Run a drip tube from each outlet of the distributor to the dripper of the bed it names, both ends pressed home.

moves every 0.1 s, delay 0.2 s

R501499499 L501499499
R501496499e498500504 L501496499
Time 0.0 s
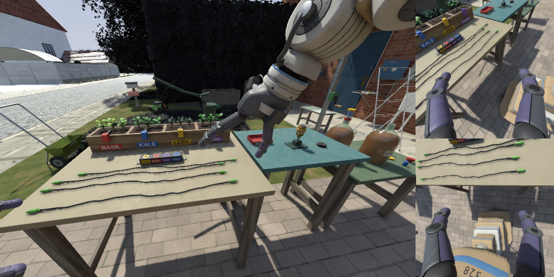C528 R512542320465590527593531519126t500426646i500574647e589492293 L418559282551555566576506436127t500575646i500426647e359542191 E481527

R501490499e497498509 L501490499e499494503
R502483499e496492512 L502482499e499487504
R502476499e495486510 L502476499e499482505
R502471499e495480504 L501471499e499481507
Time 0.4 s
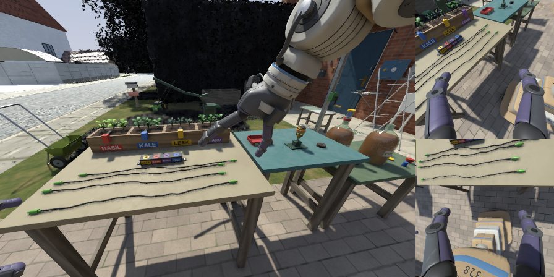C528 R512541320465590527593531519126t500426646i500574647e588495296 L418558283551554566576506436127t500575646i500426647e359544192 E481527

R501472499e496478500 L501471499e499481508
R501476499e498478500 L501475499e499482506
R501479499e499479500 L502478500e500482504
R501480499e500480500 L501480500e500482503
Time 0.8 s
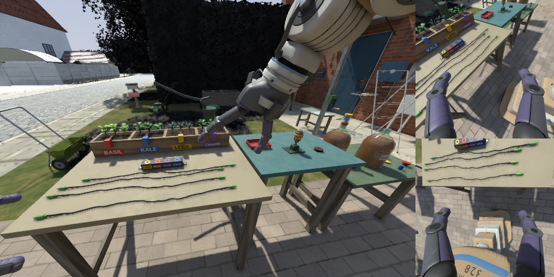C528 R511540321465590527593531519126t500426646i500574647e586495298 L418556284551554566576506436127t500575646i500426647e359544195 E481527

R501479499e499480500 L501479499e500483503
R501479500e499480501 L501479499e500484504
R501481500e500480502 L502480499e500483503
R501488499e501485503 L502487499e500486501
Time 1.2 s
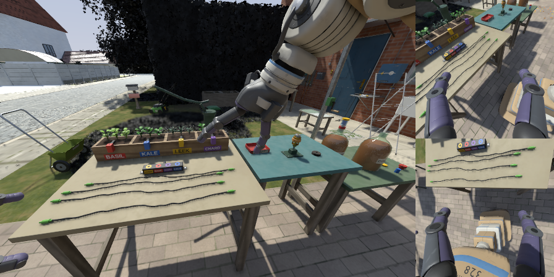C528 R511540322465590527593531519126t500426646i500574647e586496298 L418557285551554566576506436127t500575646i500426647e358546197 E481527

Le501494501
hold
hold
hold
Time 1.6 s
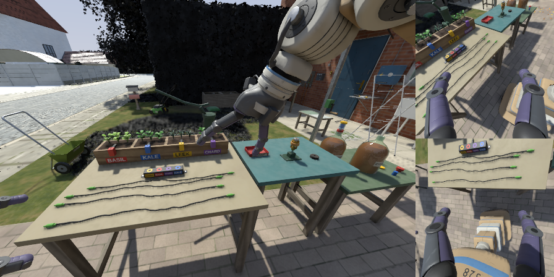C528 R511542323465590527593531519126t500426646i500574647e586496299 L418559285551555566576506436127t500575646i500426647e358546197 E481527

L501498499
B501499498
B506496491
R502499500 B513490478
L502499502 B522483464
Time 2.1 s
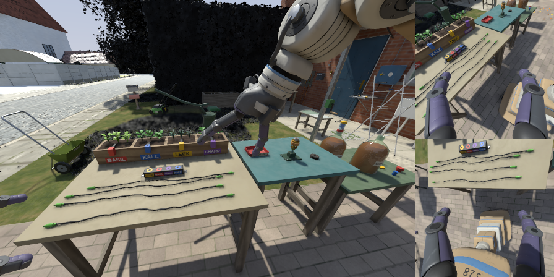C528 R511542323465590527593531519126t500426646i500574647e587496300 L418559285551554566576506436127t500575646i500426647e358546199 E481527

B529476451
B536471440
B540467431
B543464426
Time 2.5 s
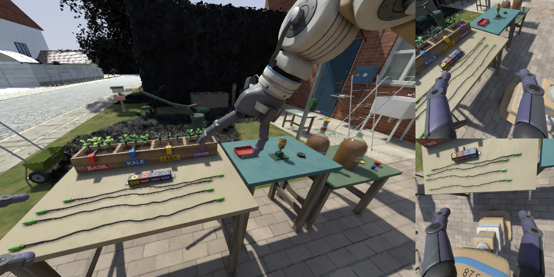C528 R511542323465590527593531519126t500426646i500574647e590496300 L418559286551554566576506436127t500575646i500426647e359547205 E481527

B544463425
B545462424
B543464427
B539467433
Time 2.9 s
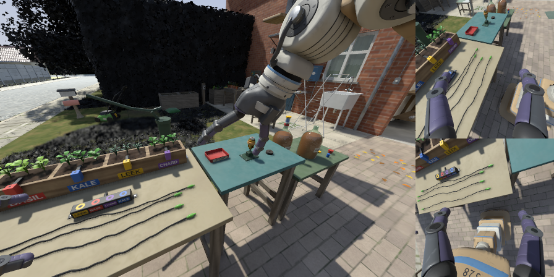C528 R511542323465590527593531519126t500426646i500574647e590496300 L418559285552555566576506436127t500575646i500426647e359546204 E481527

B533473443
B526479456
B520485467
B511491482
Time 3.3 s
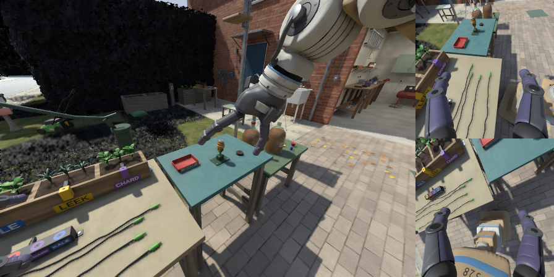C528 R511542322465590527593531519126t500426646i500574647e586495298 L418558284551555566576506436127t500575646i500426647e358546195 E481527

hold
hold
hold
hold
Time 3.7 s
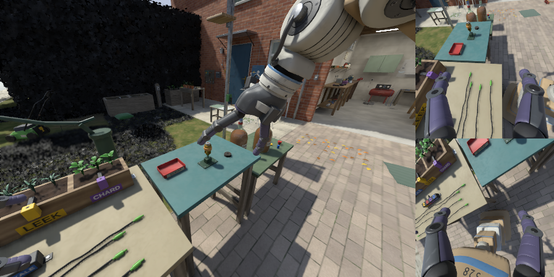C528 R511542322465590527593531519126t500426646i500574647e586495298 L418558285551555566576506436127t500575646i500426647e358546195 E481527

hold
hold
hold
hold
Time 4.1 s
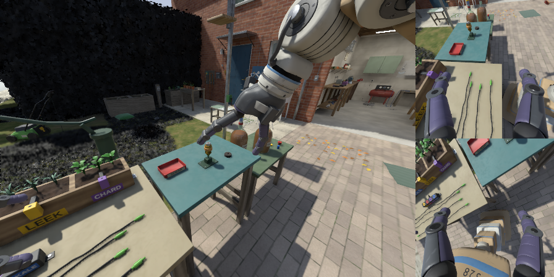C528 R511542323465590527593531519126t500426646i500574647e586496299 L417559285551555566576506436127t500575646i500426647e358546197 E481527

hold
hold
E502501
E518506
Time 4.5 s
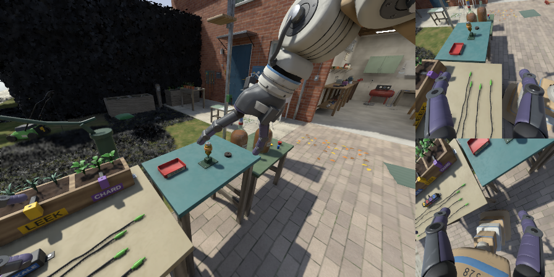C528 R511542323465590527593531519126t500426646i500574647e586496299 L417559285551555566576506436127t500575646i500426647e358546197 E481527

E546515
E581525
E610535
E628540
E628541
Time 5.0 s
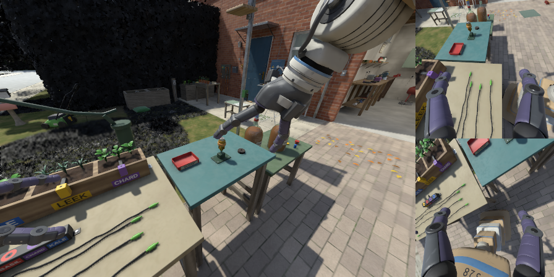C533 R535540316473590535595531493126t500426646i500574647e602494273 L436557305567555550556506418127t500575646i500426647e355545235 E496532

E613536
E582526
hold
hold
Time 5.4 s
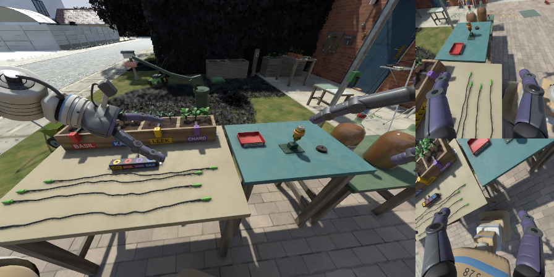C541 R570537291491590544582531452126t500426646i500574647e611491224 L475554325582555516515506401127t500575646i500426647e372542298 E522540

hold
hold
hold
hold
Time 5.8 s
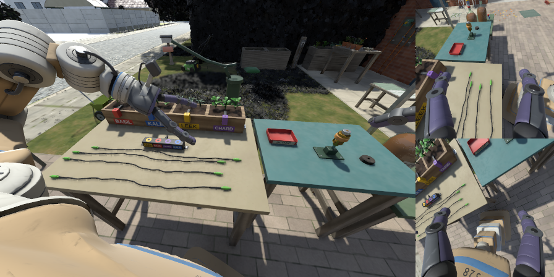C543 R576536283496590544576531443126t500426646i500574647e609490211 L486553327584555506503506400127t500575646i500426647e381541312 E529542

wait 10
L502499505t500489500i500511500
L505500513497498500500t500488500i500512500
L509502521488493498500t500489500i500511500
L512504525478488496500t500493499i500510499
L512505525469483495500t500494500i500511500
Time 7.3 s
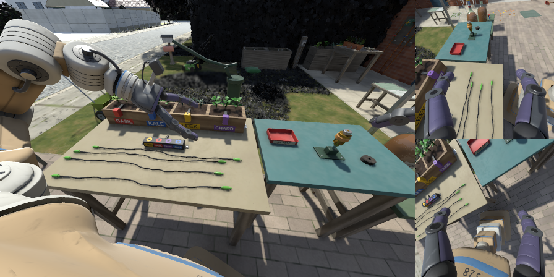C543 R576536283496590544576531443126t500426646i500574647e609490211 L487553331584554506505502400111t500564646i500437647e384543316 E529542

L511505521463480494500t500494500i500511500
L511505519459478494500t500494500i500512500
L511505518458478495500t500493500i500512496
L511507517458479496500t500493500i500512492
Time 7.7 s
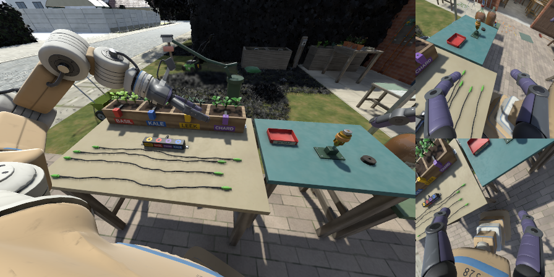C543 R576536283496590544576531443126t500426646i500574647e609490211 L492556341587550502528456415091t500556646i500449647e389547320 E529542

L511508516457479496500t500492500i500512486
L512509516458479497500t500492497i500504493
L512510515458479498500t500492494i500503493
L512511514458480498500t500492491i500501497
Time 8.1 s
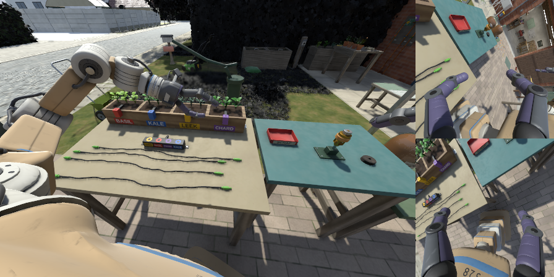C543 R576536283496590544576531443126t500426646i500574647e609490211 L497559349589545499542415468065t500547646i500465636e394552323 E529542

L512512513457480498500
L511513512457480498500t500496494
L511514511456481499500t500497496
L511515510457481500500t500497496
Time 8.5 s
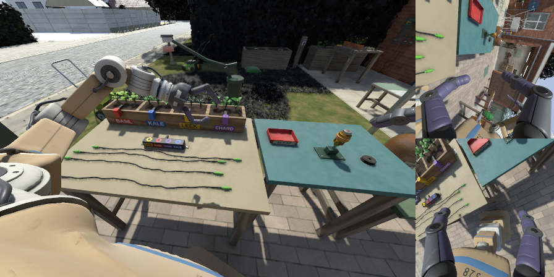C543 R576536283496590544576531443126t500426646i500574647e609490211 L502565356591541498539415535054t500537637i500467632e400558325 E529542

L511516509457481500500t500498500i500503499
L511516508457481500500t500495501i500510497
L510516507458482501500t500500499i500499500
L508514505466485501500t500500497i500497501
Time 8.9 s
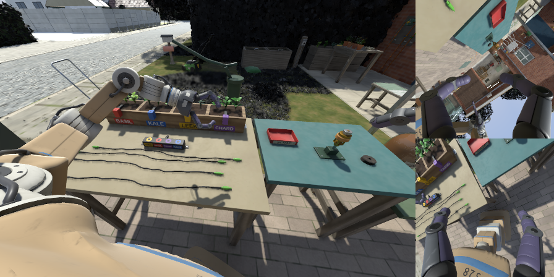C543 R576536283496590544576531443126t500426646i500574647e609490211 L506572360592539498522455587049t500534634i500468632e406563327 E529542

L506510503475489501500
L503505501486494500500
hold
hold
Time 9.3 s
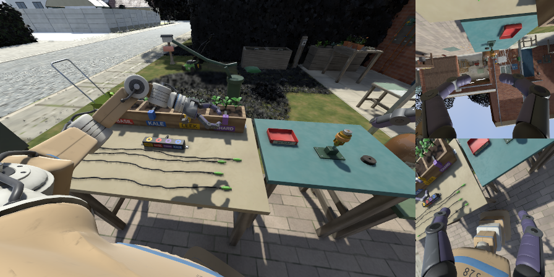C543 R576536283496590544576531443126t500426646i500574647e609490211 L510578363592539497504498600049t500533631i500468632e410567327 E529542

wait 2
L500498498
L501502498t500489499i500511499
L503508499
L505515499495497501500t500491499
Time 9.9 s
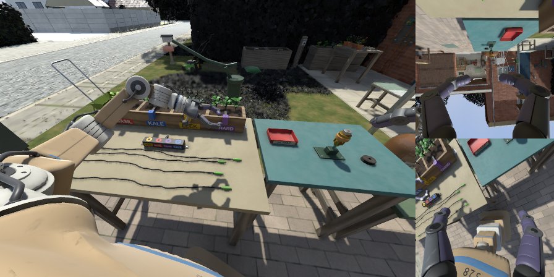C543 R576536283496590544576531443126t500426646i500574647e609490211 L510578363592539497503499600049t500533631i500468632e410567327 E529542

L507521499488493501500t500496499i500506499
L507522499480489501500t500500499i500504498
L506517500475486502500t500494496i500514493
L505513499471484502500t500501500i500504499
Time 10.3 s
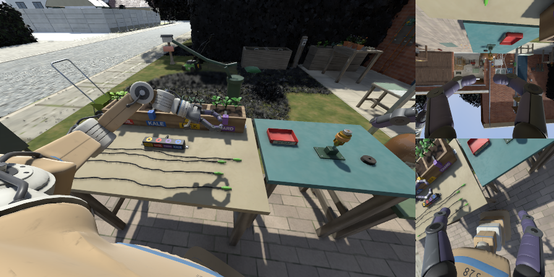C543 R576536283496590544576531443126t500426646i500574647e609490211 L512587363592540499494516599026t500522630i500479631e411572326 E529542

L505512499469483502500t500494497i500511495
L505511499469483502500t500502502i500493503
L505511500470484502500t500501502i500493503
L506512499470484502500
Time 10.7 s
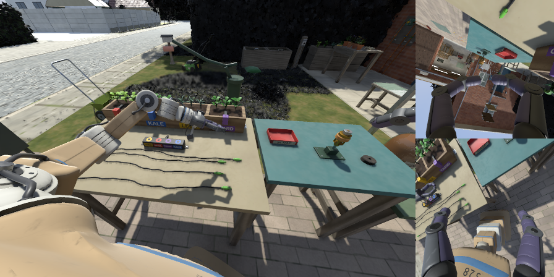C543 R576536283496590544576531443126t500426646i500574647e609490211 L514592363591542502474550583014t500518628i500488627e414576325 E529542

L505512499470483502500
L505511499470483502500
L505512499469483502500
L505512500469484502500
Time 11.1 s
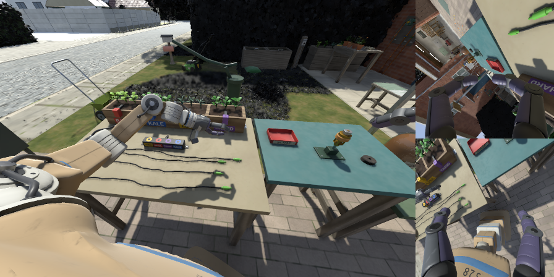C543 R576536283496590544576531443126t500426646i500574647e609490211 L516598364589546504457578545024t500520630i500480630e418579324 E529542

L505512500469484502500
L504511500470483503500
L504512499470483503500
L504512499470484502500
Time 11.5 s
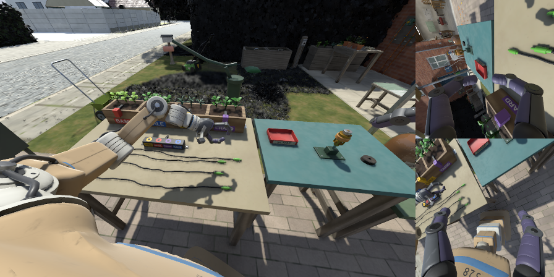C543 R576536283496590544576531443126t500426646i500574647e609490211 L518603364586551503450586496024t500521630i500480630e424581324 E529542

L504512499469484502500e511498503
L504511500469483502500e511497503
L504512500470483502500e512498502
L504513499470483502500e513499502
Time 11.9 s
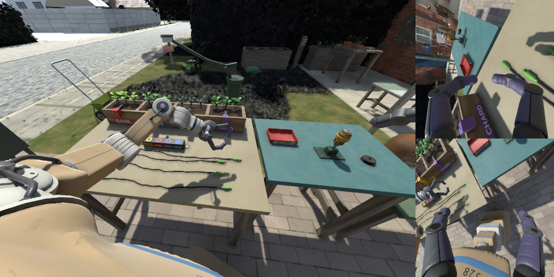C543 R576536283496590544576531443126t500426646i500574647e609490211 L520609364584554500453572449024t500521630i500480630e428581325 E529542

L503512499470484502500e510496504
L502512500470484502500e511495504
L503512500470483502500
L504515499472484502500
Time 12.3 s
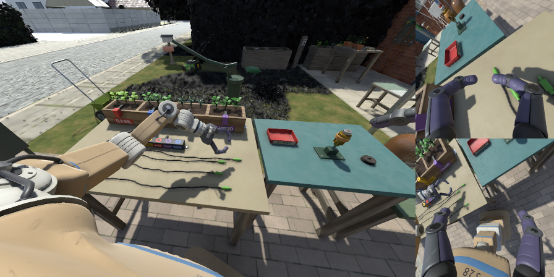C543 R576536283496590544576531443126t500426646i500574647e609490211 L521616365583556495471535411024t500521630i500480630e432580326 E529542

L504518499477487502500
L504518499485492502500
L503515499493496501500
L502511499
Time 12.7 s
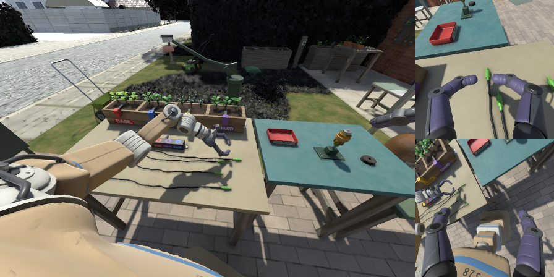C543 R576536283496590544576531443126t500426646i500574647e609490211 L523622365583555492488504401024t500521630i500480630e438580326 E529542

hold
hold
hold
hold
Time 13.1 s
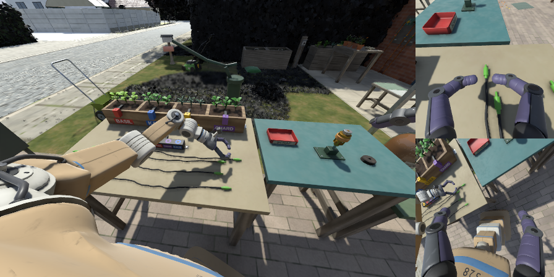C543 R576536283496590544576531443126t500426646i500574647e609490211 L524627365583556491490500401024t500521630i500480630e439580326 E529542

hold
L499497497
hold
L500497498
hold
L500498498
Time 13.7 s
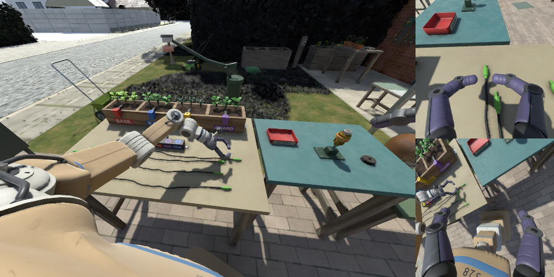C543 R576536283496590544576531443126t500426646i500574647e609490211 L524626364583556492490500401024t500521630i500480630e439580325 E529542

hold
L502502498
L506508497
L513516496500501500500
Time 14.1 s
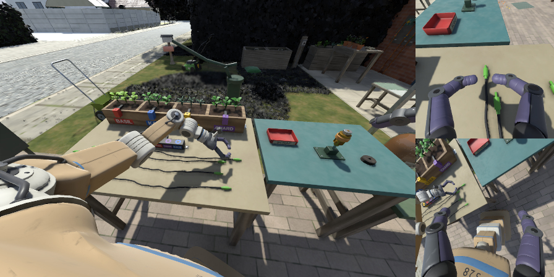C543 R576536283496590544576531443126t500426646i500574647e609490211 L524627364583556491490500401024t500521630i500480630e439580325 E529542

L518523495
L518524495500501500500
L514522495
L507515498
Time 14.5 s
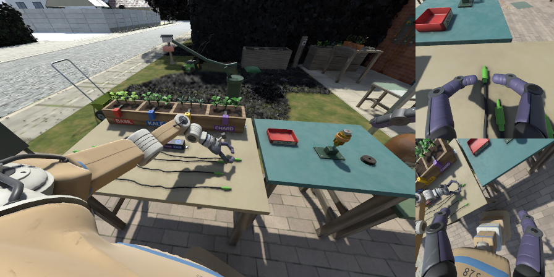C543 R576536283496590544576531443126t500426646i500574647e609490211 L531636363583555489488499401024t500521630i500480630e450577326 E529542

L501508500
L499503498
hold
hold
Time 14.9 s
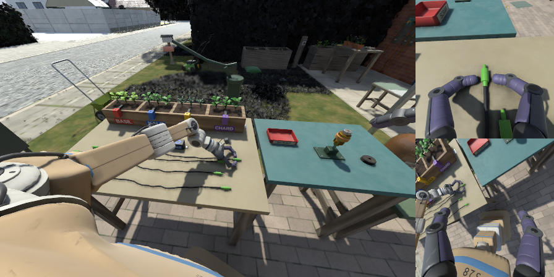C543 R576536283496590544576531444126t500426646i500574647e609490211 L533640363583555490488500401024t500521630i500480630e457572326 E529542

Lt500497500i500502500
Lt500494500i500505500
hold
Li500505500
Lt500498500i500505500
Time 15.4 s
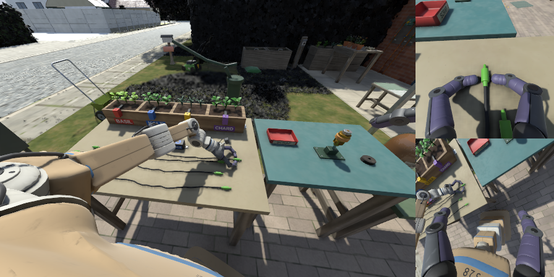C543 R576536283496590544576531443126t500426646i500574647e609490211 L533640363583555490488500401018t500517630i500482630e457572326 E529542

Lt500498500i500505500
Lt500497500i500505500
Lt500501500i500502499
Lt500495497i500510494
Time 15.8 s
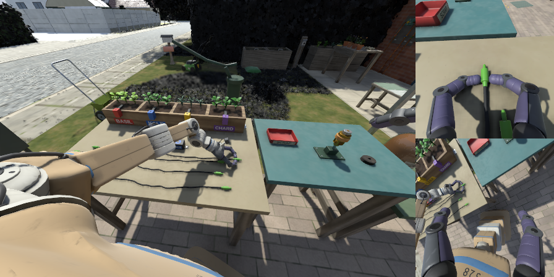C543 R576536283496590544576531444126t500426646i500574647e609490211 L533640363583555490488500401012t500515630i500487631e457572326 E529542

Lt500489493i500518488
Lt500486491i500521485
L498498496i500520486
L498493496t500485492i500522486e490505501
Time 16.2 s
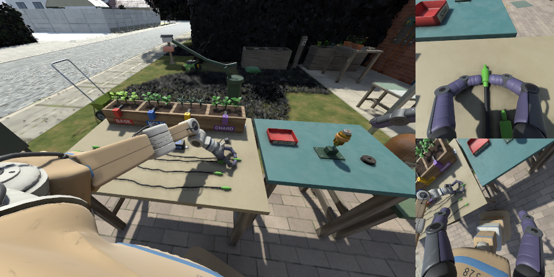C543 R576536283496590544576531443126t500426646i500574647e609490211 L533641363583555490488500401009t500514629i500489629e457572326 E529542

L498487496e481509501
L498481498t500489494i500517490e478511501
L498478497t500493496i500512493e483508500
L498478497t500494497i500511494
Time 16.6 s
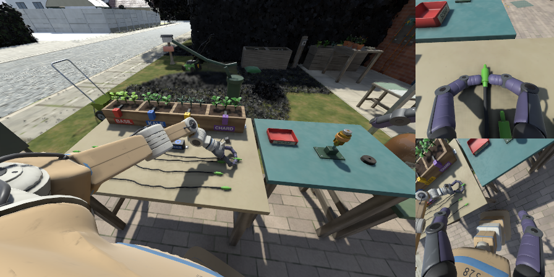C543 R576536283496590544576531444126t500426646i500574647e609490211 L533638363582556490488500401009t500513629i500488630e451576326 E529542

L498484498
L499493498
hold
hold
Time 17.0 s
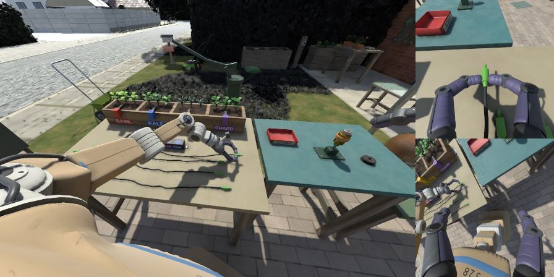C543 R576536283496590544576531444126t500426646i500574647e609490211 L533631363582556490488500401009t500514630i500489630e447577326 E529542

hold
L499498497501500500500
L499496497t500492495i500514492
L497489498t500490493i500517489
L494480500502502501500
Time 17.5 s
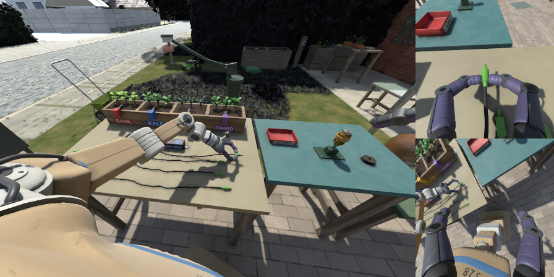C543 R576536283496590544576531443126t500426646i500574647e609490211 L533631363582556490488500401009t500514630i500489630e446578326 E529542

L488470502507507503500t500488493i500518488
L482463504513512505500
L477462505518517507500i500520488e489465517
L473464507522520509500t500487492i500521486e487456519
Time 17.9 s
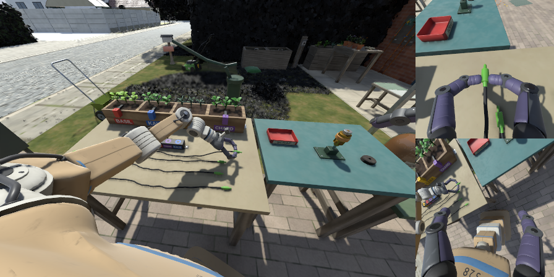C543 R576536283496590544576531443126t500426646i500574647e609490211 L530622364580559489482506402009t500513629i500488630e442574329 E529542

L470469508523521510500t500484490i500524483e487454516
L467472508523521510500t500483489i500526481e487456513
L465476509523521510500t500486492i500522486e485459508
L464479509523521510500t500488493i500519488e484460506
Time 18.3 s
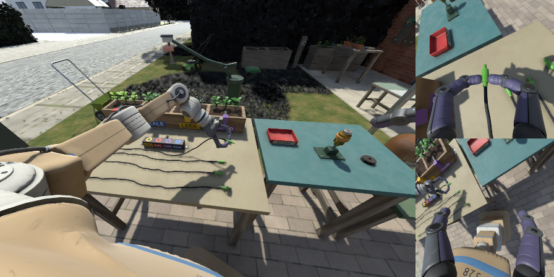C543 R576536283496590544576531443126t500426646i500574647e609490211 L516608368567573489450534420008t500513630i500488631e435556335 E529542

L463482509523521510500e481462502
L462486509522521510500t500489493e482467500
L461489510523521510500e480475498
L462492510522520510500
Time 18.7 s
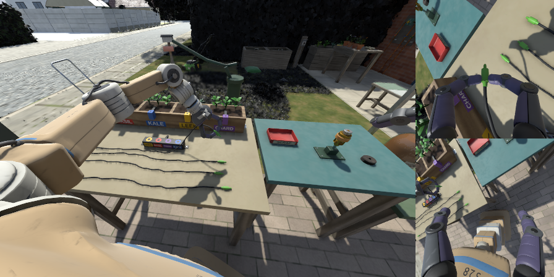C543 R576536283496590544576531443126t500426646i500574647e609490211 L503601372555583496427546449008t500513630i500488631e425541336 E529542

L461495510522521510500
L461499510523521510500
L460503510523521510500
L460507510523521510500
